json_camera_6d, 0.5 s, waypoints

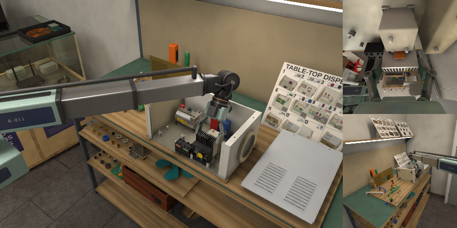R 139 90 1066, -29 93 23, 77 36 -52, 79. Base. Camera 829, -2 -80 -60
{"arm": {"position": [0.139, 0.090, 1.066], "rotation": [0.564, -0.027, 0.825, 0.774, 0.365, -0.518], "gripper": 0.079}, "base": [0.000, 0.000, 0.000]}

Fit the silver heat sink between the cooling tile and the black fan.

{"arm": {"position": [0.141, 0.096, 1.073], "rotation": [0.564, -0.026, 0.825, 0.774, 0.365, -0.518], "gripper": 0.068}, "base": [0.000, 0.000, 0.000]}
